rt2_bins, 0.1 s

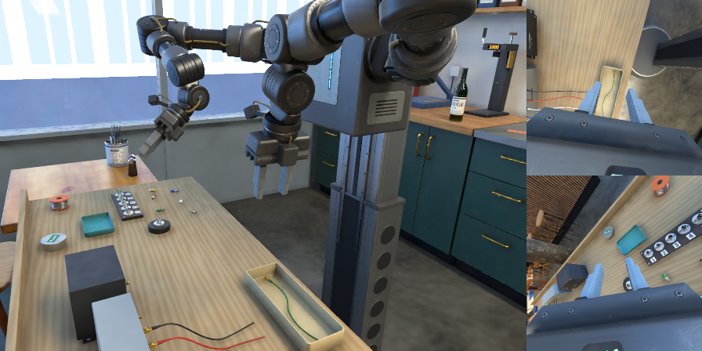R 502 -239 202, 75 10 -66, -30 -83 -46, 40. L 371 203 224, 0 -20 -98, -100 5 -1, 45. Base. Camera 758 802 512, -49 -80 -34, -86 52 2

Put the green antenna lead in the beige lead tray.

0 128 128 128 128 128 128 162 128 128 128 128 128 128 150 128 128 128
